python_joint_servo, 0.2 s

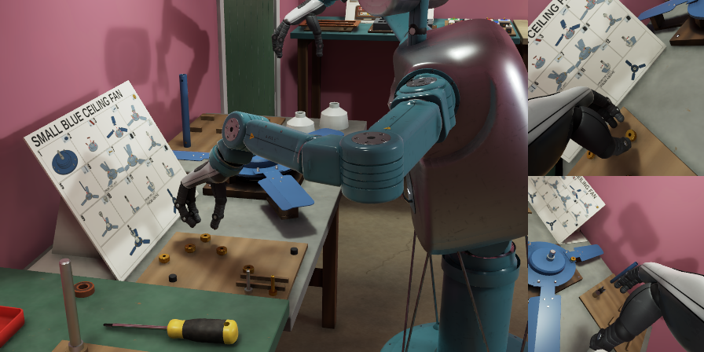R joints 150 67 -88 129 98 -85 51, 468 -230 272, 0 0 -100, 97 26 0, 86, tips 15 -4 124, 21 97 125, 4 98 125. L joints 98 81 -81 122 67 -56 35, 548 341 54, 0 0 -100, -98 20 0, 28, tips 15 -26 124, 24 -68 125, 6 -69 125. Torso joints 95. Base. Camera 146 1512 616, 22 -91 -36, -97 -23 -2
right.servo_j([2.619, 1.164, -1.532, 2.257, 1.717, -1.487, 0.882])
right.gripper.move(0.086)
right.move_thumb(0.015, -0.004, 0.124)
right.move_index(0.021, 0.097, 0.125)
right.move_middle(0.004, 0.098, 0.125)
left.servo_j([1.712, 1.422, -1.407, 2.126, 1.162, -0.985, 0.609])
left.gripper.move(0.028)
left.move_thumb(0.015, -0.026, 0.124)
left.move_index(0.024, -0.068, 0.125)
left.move_middle(0.006, -0.069, 0.125)
torso.move(0.095)
base.move(0.000, 0.000, 0.000)

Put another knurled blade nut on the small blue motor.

right.gripper.move(0.087)
right.move_thumb(0.015, -0.005, 0.124)
right.move_index(0.021, 0.096, 0.125)
left.servo_j([1.675, 1.417, -1.424, 2.119, 1.120, -0.946, 0.626])
left.move_index(0.024, -0.067, 0.125)
